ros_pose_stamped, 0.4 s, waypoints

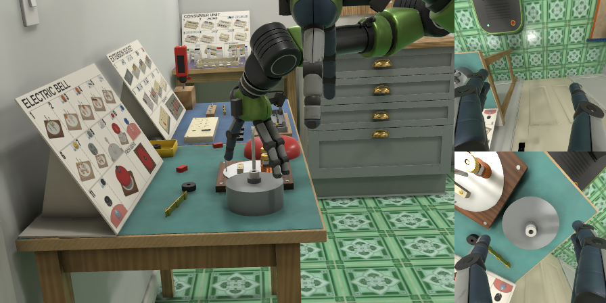R 497 -91 913, 0 0 -100, -69 72 0, 126, tips 0 -76 145, 12 74 146, -12 75 146. L 411 290 1114, 0 0 -100, 17 98 0, 126, tips 0 75 145, 12 -74 147, -12 -74 147. Base. Camera 479 930 1255, 6 -95 -30, -100 -5 -6
right_pose: {position: {x: 0.4965, y: -0.0912, z: 0.9129}, orientation: {x: 0.374, y: -0.927, z: -0.001, w: 0.000}}
right_gripper: {position: 0.1261}
right_thumb: {thumb_x: 0.0000, thumb_y: -0.0757, thumb_z: 0.1449}
right_index: {index_x: 0.0115, index_y: 0.0745, index_z: 0.1463}
right_middle: {middle_x: -0.0115, middle_y: 0.0753, middle_z: 0.1464}
left_pose: {position: {x: 0.4107, y: 0.2901, z: 1.1143}, orientation: {x: 0.087, y: 0.996, z: 0.002, w: 0.001}}
left_gripper: {position: 0.1261}
left_thumb: {thumb_x: 0.0000, thumb_y: 0.0752, thumb_z: 0.1454}
left_index: {index_x: 0.0115, index_y: -0.0741, index_z: 0.1465}
left_middle: {middle_x: -0.0115, middle_y: -0.0741, middle_z: 0.1465}
base: {forward: 0.0000, left: 0.0000, turn_left: 0.000}

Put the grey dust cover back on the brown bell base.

right_pose: {position: {x: 0.4985, y: -0.0913, z: 0.8649}, orientation: {x: 0.374, y: -0.927, z: -0.001, w: 0.000}}
right_thumb: {thumb_x: 0.0000, thumb_y: -0.0763, thumb_z: 0.1455}
right_index: {index_x: 0.0115, index_y: 0.0753, index_z: 0.1462}
right_middle: {middle_x: -0.0115, middle_y: 0.0746, middle_z: 0.1467}
left_pose: {position: {x: 0.4109, y: 0.2903, z: 1.1142}, orientation: {x: 0.087, y: 0.996, z: 0.002, w: 0.000}}
base: {forward: 0.0001, left: 0.0000, turn_left: 0.000}
